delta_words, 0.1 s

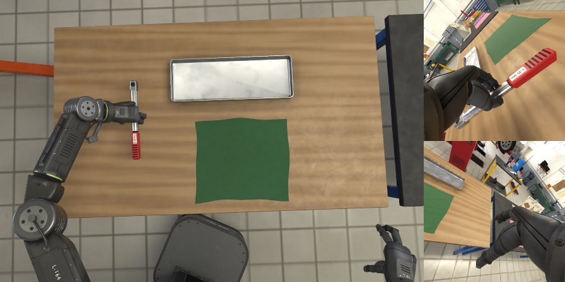R 370 735 -193, 0 100 0, 38 0 92, 81, tips 13 -11 103, 20 89 104, 5 90 105, -8 33 56, -18 32 50. L -255 990 142, 0 100 0, -100 0 -9, 15, tips 12 -26 104, 20 -53 106, 5 -54 106, -9 -35 48, -18 -35 43. Base. Camera 1939, -1 100 8, 100 1 0

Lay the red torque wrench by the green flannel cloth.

R left 1 up 1 near 1 tipaway 0t500500500i500500500m500500500r500500500l501500500 L left 1 up 1 close 15t501486496i499508497m500506498r500500500l500500500 B501497505
